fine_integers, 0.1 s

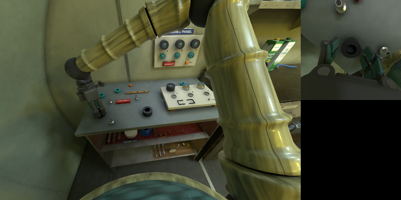R 557 220 43, 0 1 -100, -81 -58 0, 71. Base. Head -8 40. Camera 135 -12 437, 76 -11 -64, -14 -99 0
55666,22017,4348,-27878,14372,36,7133,0,0,0,-1384,6996

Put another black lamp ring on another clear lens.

55681,22009,3032,-27862,14370,34,7130,3,1,2,-1388,6994
